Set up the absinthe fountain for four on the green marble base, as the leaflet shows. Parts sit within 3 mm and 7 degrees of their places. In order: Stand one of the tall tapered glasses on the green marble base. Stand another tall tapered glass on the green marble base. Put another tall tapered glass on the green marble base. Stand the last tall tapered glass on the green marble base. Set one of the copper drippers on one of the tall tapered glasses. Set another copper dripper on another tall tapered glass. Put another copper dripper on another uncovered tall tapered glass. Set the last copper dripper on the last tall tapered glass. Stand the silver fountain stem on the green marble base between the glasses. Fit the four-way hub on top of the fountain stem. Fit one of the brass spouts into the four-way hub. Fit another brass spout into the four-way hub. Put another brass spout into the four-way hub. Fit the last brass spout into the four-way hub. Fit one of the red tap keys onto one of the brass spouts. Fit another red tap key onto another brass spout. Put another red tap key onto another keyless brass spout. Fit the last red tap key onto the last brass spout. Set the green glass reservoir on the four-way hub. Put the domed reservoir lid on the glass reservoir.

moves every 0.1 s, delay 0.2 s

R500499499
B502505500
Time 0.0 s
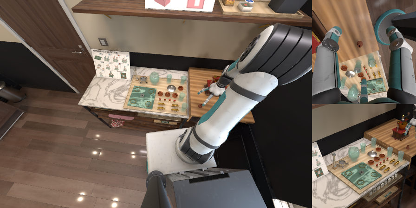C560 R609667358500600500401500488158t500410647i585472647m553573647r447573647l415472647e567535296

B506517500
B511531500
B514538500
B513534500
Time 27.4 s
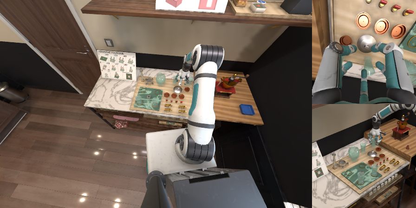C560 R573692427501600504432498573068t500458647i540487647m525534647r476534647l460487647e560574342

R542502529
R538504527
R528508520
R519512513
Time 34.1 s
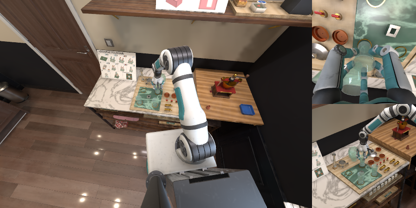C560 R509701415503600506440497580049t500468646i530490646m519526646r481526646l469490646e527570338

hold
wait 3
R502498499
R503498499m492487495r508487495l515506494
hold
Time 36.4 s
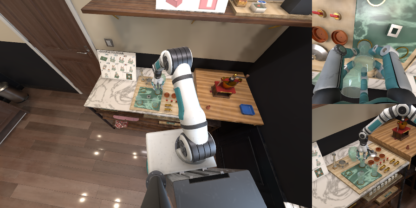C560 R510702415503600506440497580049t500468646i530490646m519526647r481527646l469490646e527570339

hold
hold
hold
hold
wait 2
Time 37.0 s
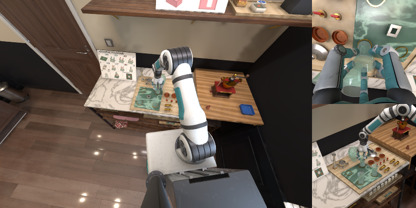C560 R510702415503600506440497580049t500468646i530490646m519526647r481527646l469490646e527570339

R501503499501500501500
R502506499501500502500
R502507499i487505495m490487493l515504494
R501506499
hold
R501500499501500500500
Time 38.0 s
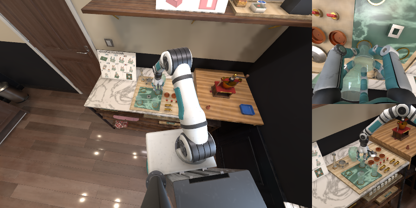C560 R510706415502600507441495580052t500466646i532490646m520528647r480528647l467489646e527572340

Rt500499500i501500500m500501500r500501500l499500500
hold
Rt500499500i501500500m500501500r500501500
Rt500499500i501500500m501500500r499500500l499500500
Rt500497500i503499500m502502500r498502500l497499500
Rt500493500i507497500m505506500r495506500l493498500
Rr496506500
Rt500495500i505498500
hold
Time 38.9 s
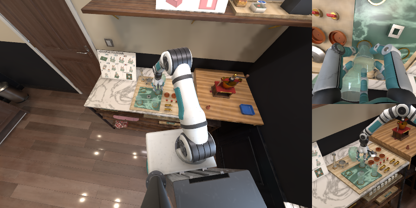C560 R510706415502600507441495580063t500460646i537488646m523532647r476532647l462488646e527572340

hold
Ri501500500
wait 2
R501491500
R501482500
R503474500
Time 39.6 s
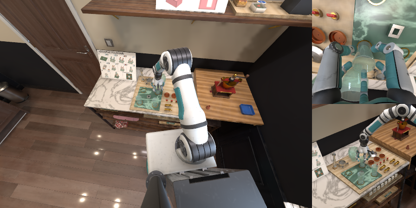C560 R510706415502600507441495580068t500458646i540487646m525534647r475534647l460487646e527572340

R507471502
R518474512
R530480521
R540489527499500500500
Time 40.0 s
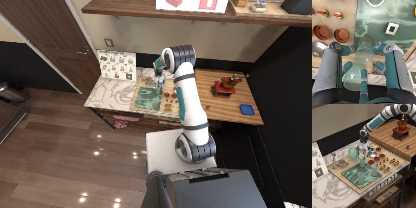C560 R512695417502600507441495580068t500458646i540487646m525534647r475534647l460487646e530566337

R544494530
R545498531499500501500
R545500531
R546502531
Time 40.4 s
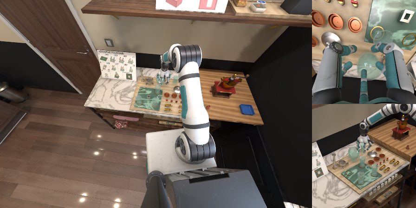C560 R529691429501600506441496580068t500458646i540487646m525534647r475534647l460487646e539572342

R545502531
R543504530
R540506527500500500500
R531510521
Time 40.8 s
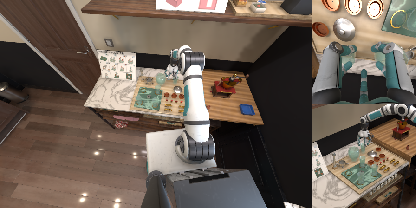C560 R548692443501600505441496580068t500458646i540487646m525534647r475534647l460487646e548586349

R521513514
R510513506
R503511501
R500506499
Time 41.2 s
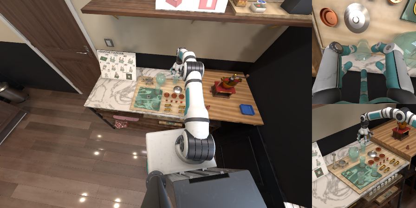C560 R560697451500600505441497580068t500458646i540487646m525534647r475534647l460487646e553600352

hold
hold
hold
hold
hold
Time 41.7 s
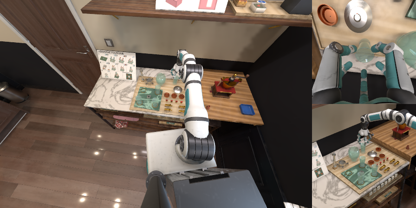C560 R560699451501600505441496580068t500458646i540487646m525534647r475534647l460487646e553601352

R499499498
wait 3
R500504499
R499511498
R499517498
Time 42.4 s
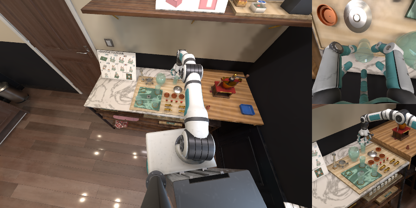C560 R560699451501600505441496580068t500458646i540487646m525534647r475534647l460487646e553602352

R500519499t500501500i499500500m499498500r502498500l501500500
R501516499m499499500r501499500
R501510498t500503499i495501499m496495498r504495498l505502499
R501503499t500501500i499500500m499499500r501499500l501500500
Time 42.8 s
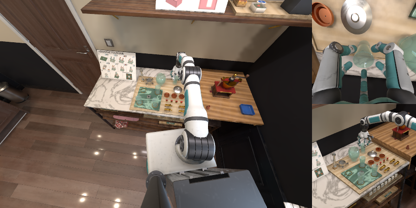C560 R559707451501600505441497580067t500459646i540487646m524533647r476534647l460487646e553607353

hold
Rt500503500i496502499m497496499r503496499l505501499
R500499498t500500501i500500501m500499500r500499500l501500500
Rt500503500i497501500m498497500r502497500l504501500
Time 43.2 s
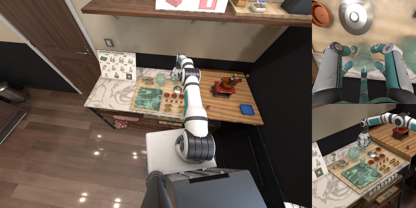C560 R560709451501600505441496580063t500460646i538487646m523532646r477532647l462488646e553608353

Rt500504501i497501501m498497501r502497501l503501501
Rt500505500i496501500
Rt500505500i496501500m497496500r503496500l504502500
Rt500505500i495502500m497496500r500501500l505502500
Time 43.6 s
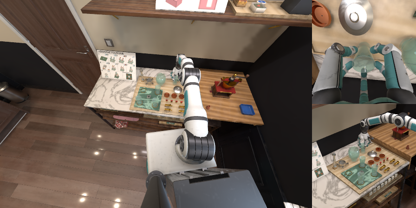C560 R560709451501600505441496580055t500464647i535489646m521528647r479529647l466489646e553608353

Rt500501500m499500500l500501500
Ri499501500
Rt500505498i495501498m495494497r505493497l507502497
Rt500509497i490503496m492488495r509488495l514504495
Rt500512495i486504493m490484492r511484493l518505492
Ri486504494r510486494l516505494
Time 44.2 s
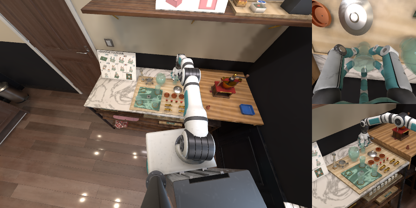C560 R560709451501600505441496580051t500467647i531490646m519527647r480528647l468489647e553608353

Rm490486493r509487494
Ri486505494l515506494
hold
R500497499
R500491499
R500481499
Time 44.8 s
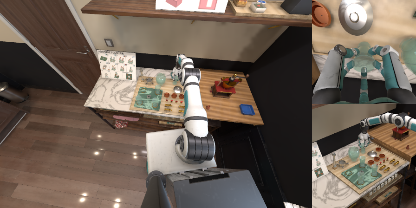C560 R560709451501600505441496580048t500468646i530490646m519526646r481527646l469489646e553608353

R501466498
R500454498
R496447497
R490447495
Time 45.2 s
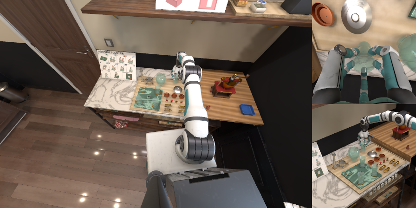C560 R560699451501600505441496580048t500468646i530490646m519526646r481527646l469489646e553598351

R479452492
R468461488
R458472485
R453481483
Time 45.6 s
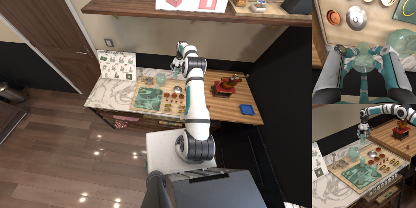C560 R553678449501600505441496580048t500468646i530490646m519526646r481527646l469489646e548583347

R450489482
R450495482l515505494
R450498482
R450498482
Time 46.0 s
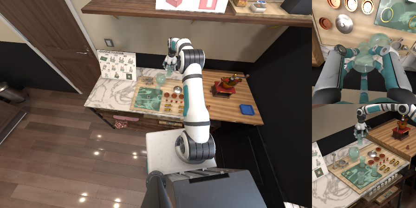C560 R532671442501600505441496580048t500468646i530490646m519526646r481527646l469489646e539573342

R450497482
R450497482499500501500
R450498482
R450499482
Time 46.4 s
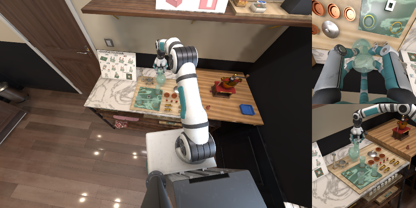C560 R510671435501600505441496580048t500468646i530490646m519526646r481527646l469489646e529570339

R451503482
R452508482500500500500
R456518484
R461528486
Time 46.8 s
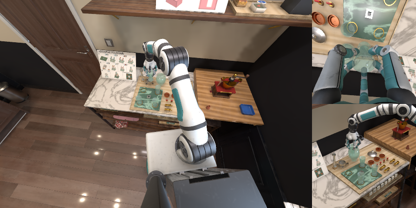C560 R487672428501600504441497581048t500468646i530490646m519526646r481527646l469489646e519570336

R473539489
R484544493
R494543496
R499535498
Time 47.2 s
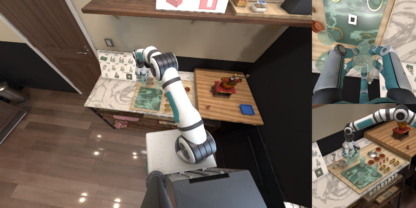C560 R472686423501600504441497580048t500468646i530490646m519526646r481527646l469489646e512580338

R501524499
R501514498r508487495l516504494
R501505498
R501500499
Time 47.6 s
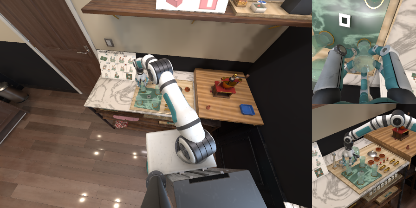C560 R471701422501600504441497581048t500468646i530490646m519526646r481527646l469489646e510587340

hold
hold
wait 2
R502498499
hold
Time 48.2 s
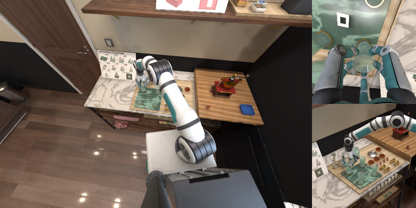C560 R471702422501600504441497580048t500468646i530490646m519526646r481526647l469489646e510587341

R502498499
hold
Ri486504494m491486493r509488494l515505494
hold
R501501499
R501505499
R501508499501500500500
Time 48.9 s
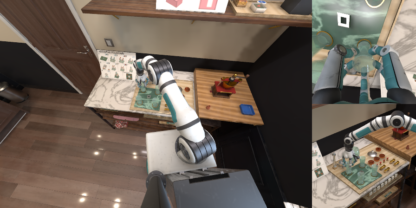C560 R471702422501600504441497580048t500468646i530490646m519525646r481527646l469489646e510587341

R501509499
R501507499
R501502499
hold
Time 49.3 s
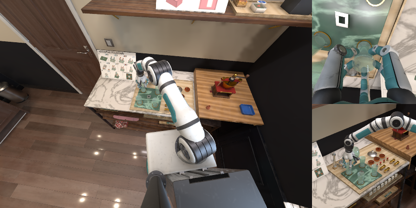C560 R471706422501600505441496580048t500468646i530490646m519525646r481527646l469489646e510589341

hold
R501499499t500506498i493502497m496493497r504494497l508503497
Rt500499500i499500500m500499500r500499500l501500500
Ri501500500m500501500r500501500l499500500
Rt500499500
Ri501500500m500501500r500501500l499500500
Rt500499500m501501500r499501500
Rt500495500i505498500m503504500r497504500l495498500
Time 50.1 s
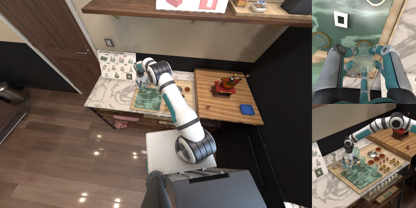C560 R471706423501600505441496580053t500466647i532489646m520528647r480529647l467489647e509590341

Rt500492500i507498500m505507500r495506500l493498500
Rm504506500r496505500
hold
Rt500499500i502500500
hold
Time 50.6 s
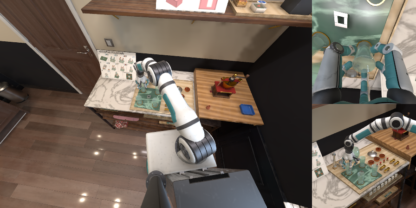C560 R471706422501600505441496580068t500458647i539487646m525534647r476534647l460487647e510590341

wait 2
R501491499
R501482499
R502472499
R505466499
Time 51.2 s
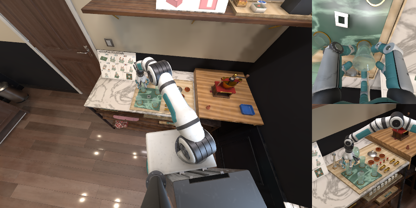C560 R471702423501600505441496580068t500458647i539487646m525534647r476534647l460487647e510587340

R513464500
R524468499499500500500
R537477500
R547486501
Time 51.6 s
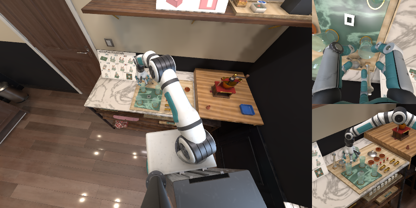C560 R476688423501600505441496580068t500458647i539487646m525534647r476534647l460487647e514577338

R553496501499500500500
R554503501
R554507501
R554509501499500500500
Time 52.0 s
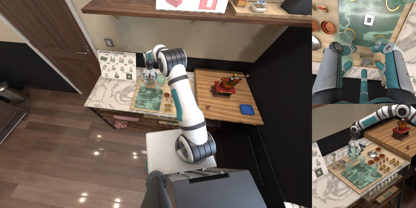C560 R495686423500600504441497580068t500458647i539487646m525534647r476534647l460487647e521571337

R554509500
R554509501
R553509500
R553509501
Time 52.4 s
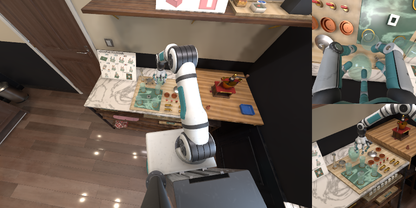C560 R521691424500600503441498580068t500458647i539487646m525534647r476534647l460487647e534569339

R554509501499500500500
R554509501
R553509500
R553510500499500499500
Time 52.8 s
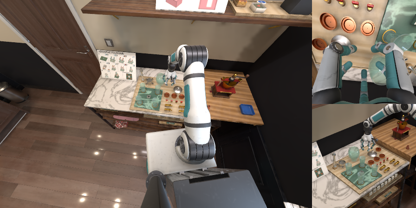C560 R543695424500600502441498580068t500458647i539487646m525534647r476534647l460487647e545571342

R553510501
R553510501
R552512500500500500500
R551514501
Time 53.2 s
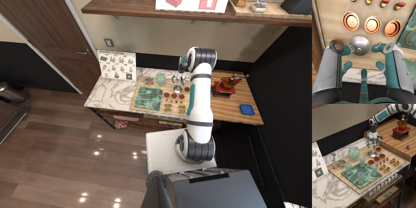C560 R566700425500600501440500580068t500458647i539487646m525534647r476534647l460487647e556575343

R547520500499500500500
R542526500
R529530500
R516529499
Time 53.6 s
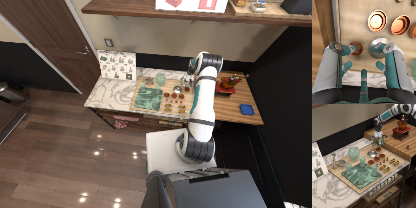C560 R587709425499600499440500580068t500458647i539487646m525534647r476534647l460487647e567585346

R505521499
R501513499
hold
R500501499
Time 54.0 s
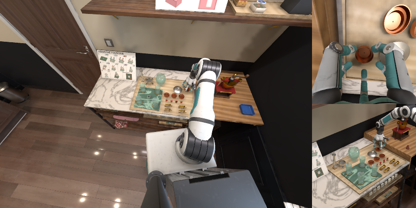C560 R591719425500600499440500580068t500458647i539487646m525534647r476534647l460487647e569593348

hold
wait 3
R499499499
R498499499
hold
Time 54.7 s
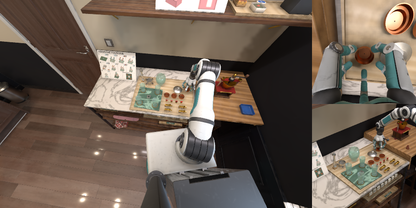C560 R591719425500600500440500580068t500458647i539487646m525534647r476534647l460487647e569594348

hold
hold
R500506499
R500513499t500502500i499500500m498498500r501498500l502501500
R500515499i498501499m498497499r502497499l503501499
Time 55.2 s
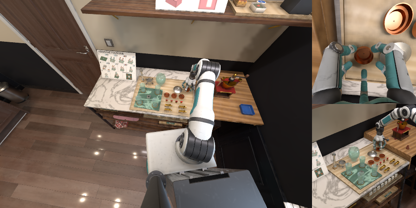C560 R591720425500600500440500580068t500458647i539487646m525534647r476534647l460487647e569595348

R500511500t500506499i492502498m495493498r505492498l508503498
R500506499t500501500i500500501m499499500r500499500l501501500
Rt500504499i496501499m497496499r503496499l505502499
Rt500499500i502499501m501502501r498502501l498499501
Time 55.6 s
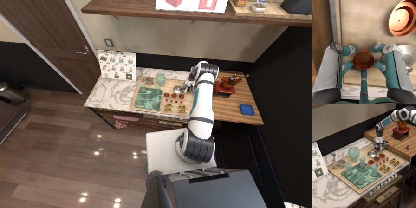C560 R591726425500600499440500580059t500462646i536488645m522530646r478530646l464488646e569599349

Rt500501501i499500501m500500501r500500501l500500501
Rt500503501i497501501m498497501r502497501l503501501
hold
Rt500506500i495502500m497496500r503496500l505502500
Rt500503499i497501499m498497499r502497499l503501499
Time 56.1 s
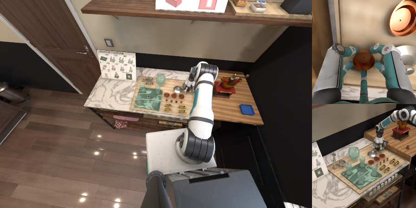C560 R591726425500600500440500580056t500464647i535489647m521529647r479529647l466489647e570599349

Rt500507497i491503496m494492496r506492496l509503496
Rt500511496i485505494m491487494r509487494l515505494
Rt500512495i484505493m490486493r510486493l516505493
Ri485505494r510487494l515505494
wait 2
R500491499
R498483499
R491475499501501500500
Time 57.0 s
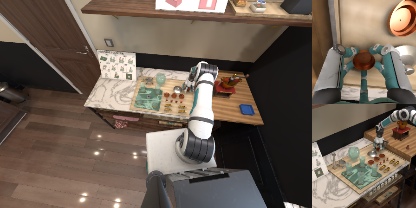C560 R591726425500600500440500580053t500465646i533489646m520528647r480528646l467489646e570599349

R481471498500502500500
R468469498500503500500
R458473498500503500500
R452477498500504500500
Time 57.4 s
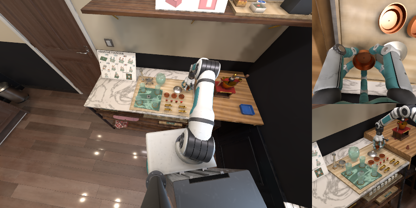C560 R585715425500600500442500582053t500465646i533489646m520528647r480528646l467489646e565587347

R451480497499504500500
R451482497499504500500
R451483497500505501500
R450482498500505501500
